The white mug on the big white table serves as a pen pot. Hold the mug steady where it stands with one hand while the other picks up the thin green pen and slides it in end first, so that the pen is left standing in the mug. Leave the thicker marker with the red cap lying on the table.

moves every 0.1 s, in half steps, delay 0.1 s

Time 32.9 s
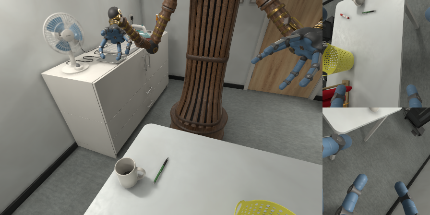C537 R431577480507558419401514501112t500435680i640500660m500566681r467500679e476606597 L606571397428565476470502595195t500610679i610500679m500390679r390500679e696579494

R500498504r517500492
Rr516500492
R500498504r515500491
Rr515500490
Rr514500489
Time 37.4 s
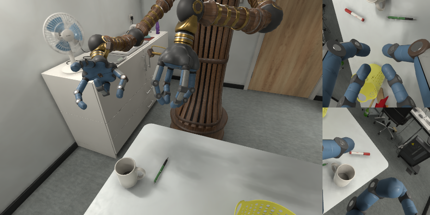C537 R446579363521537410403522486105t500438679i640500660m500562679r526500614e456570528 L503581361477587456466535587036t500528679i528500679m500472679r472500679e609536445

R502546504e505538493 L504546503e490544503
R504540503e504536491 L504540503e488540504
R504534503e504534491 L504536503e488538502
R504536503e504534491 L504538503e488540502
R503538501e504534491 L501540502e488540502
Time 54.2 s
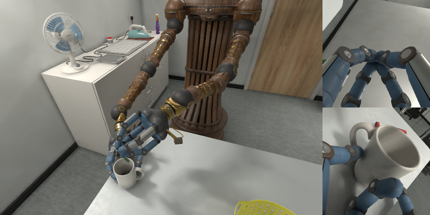C537 R458652344524535409404523484074t500457678i640500660m501550681r526500614e473614508 L464603333427519435545442433004t500511677i512502676m499488677r488498677e584601458

L503542510493504504500
L506548515494504506500
L507554521
L510554522498500501500
L508548523
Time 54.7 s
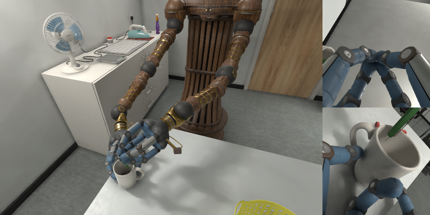C537 R458652344524535409404523484074t500457678i640500660m501550681r526500614e473614508 L463616335424513436545440434004t500511677i512502676m499488677r488498677e585608460

L507540521
L505532518
L506522515
L507510512
hold
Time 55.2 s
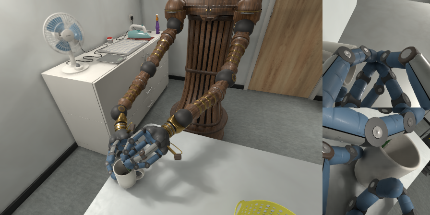C537 R458652344524535409404523484074t500457678i640500660m501550681r526500614e473614508 L464627337424513436545440434004t500511677i512502676m499488677r488498677e586613462

hold
hold
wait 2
L505492509
hold
hold
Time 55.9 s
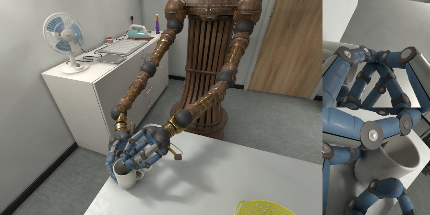C537 R458652344524535409404523484074t500457678i640500660m501550681r526500614e473614508 L464626337424513436545440434004t500511677i512502676m499488677r488498677e587613462

L505496509
hold
Li477498484
Lt500491494i484498490m501516489r516502489
Lt500501499i498498498m501503497r502502497
Lt500508502i508498502m501492502r492502502
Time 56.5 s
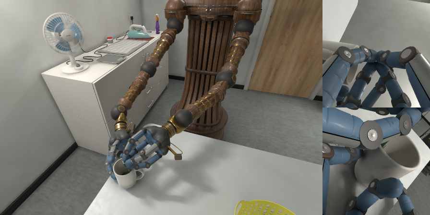C537 R458652344524535409404523484074t500457678i640500660m501550681r526500614e473614508 L464626337424513436545440434004t500512676i512502676m499488676r488499677e587613462

Lt500509502i509498502m501491502r491501502
hold
Lt500503501
hold
hold
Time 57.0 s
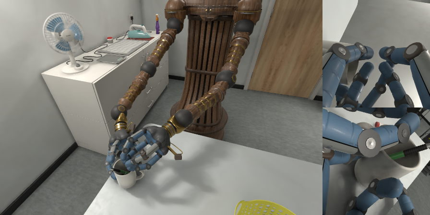C537 R458652344524535409404523484074t500457678i640500660m501550681r526500614e473614508 L464626337424513436545440434022t500521679i521500678m499479678r479500678e587613462

Rt500495500m500505500
Rt500496499
Rm500505500
Rt500494500m500504500
Rt500492501m499503499
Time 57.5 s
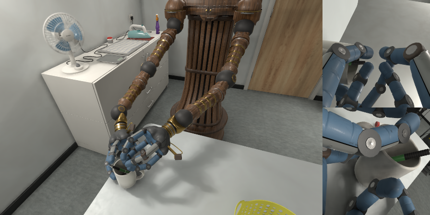C537 R458652344524535409404523484084t500452678i640500660m501556681r526500614e473614508 L464626337424513436545440434022t500521679i521500678m499479678r479500679e587613462

Rt500491501m499503499
Rt500491501m499503499
Rt500492500m500503499
Rt500494500m500503499
Rm500503499
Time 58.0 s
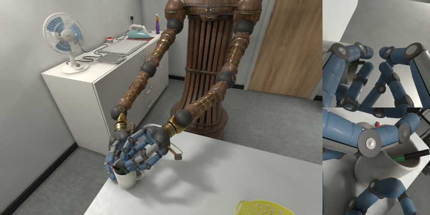C537 R458652344524535409404523484101t500439679i640500660m500560680r526500614e473614508 L464626337424513436545440434022t500521679i521500678m499479678r479500679e587613462

hold
hold
R499484519 L513484520
R495474532 L526472531
R491466546e460534544 L539460538
R493458554e458532549 L543452543
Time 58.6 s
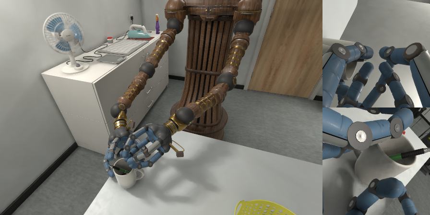C537 R457648348523535409404523485104t500438679i640500660m500562679r526500614e467620515 L468623341425514436545440434022t500521679i521500678m499479678r479500679e592624466

R488452563e459534554 L550446546
R484446568e461530555 L556442549
R484450568 L553444549
R487452561 L549448544
R491460550 L539458538
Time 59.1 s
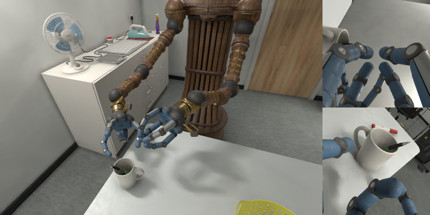C537 R453636365523535409404523485104t500438679i640500660m500562679r526500614e457630531 L482609353425513435545440435022t500521679i521500678m499479678r479500679e601638472

R491470539 L531466529
R496482522 L516480517
hold
hold
hold
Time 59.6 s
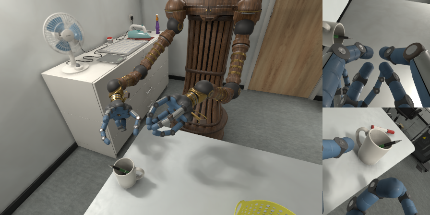C537 R451630372523535409404523484104t500438679i640500660m500562679r526500614e455632535 L488604358425513436545440434022t500521679i521500678m499479678r479500679e603640473

hold
hold
R503496501 L502498499
R504496498 L501498497
L501498497
hold
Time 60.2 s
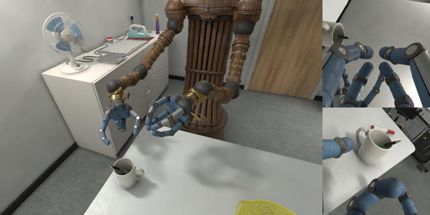C537 R451630371524535409404523484104t500438679i640500660m500562679r526500614e455631535 L487603357424513436545440434022t500521679i521500678m499479678r479500679e603639472

hold
hold
hold
hold
hold
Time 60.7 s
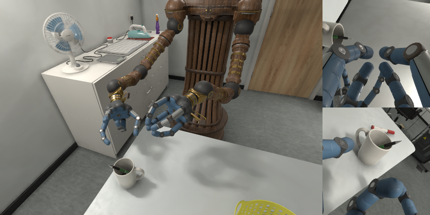C537 R451630371524535409404523484104t500438679i640500660m500562679r526500614e455631535 L487604357424513436545440434022t500521679i521500678m499479678r479500679e603639472

hold
hold
hold
hold
hold
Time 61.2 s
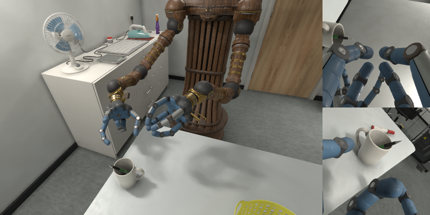C537 R451630371524535409404523484104t500438679i640500660m500562679r526500614e455631535 L487604357424513436545440434022t500521679i521500678m499479678r479500679e603639472

done
